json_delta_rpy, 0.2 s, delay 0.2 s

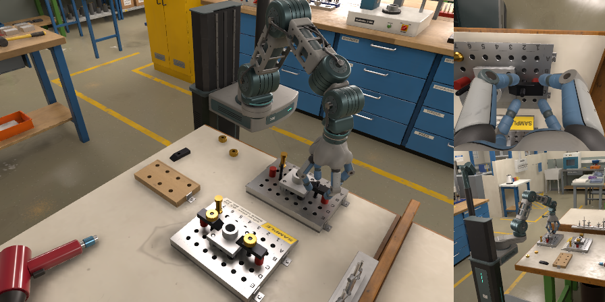R 546 -252 85, 0 0 -100, 79 -61 0, 58, tips 0 -39 157, 38 0 157, 0 38 157, -38 0 157. Base. Camera 838 -917 703, -57 56 -60, 70 72 0

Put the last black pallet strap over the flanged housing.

{"arm": {"position": {"x": -39.6, "y": -12.4, "z": 9.9}, "rotation": {"roll": -0.1, "pitch": -0.1, "yaw": -0.4}}}
